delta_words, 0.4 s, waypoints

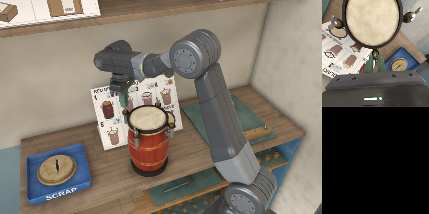R -144 653 861, 1 100 0, -38 0 -92, 12. Base. Camera 967, 0 62 79, 100 0 0

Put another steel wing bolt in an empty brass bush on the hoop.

R down 6 tipaway 0 close 12 B500500500
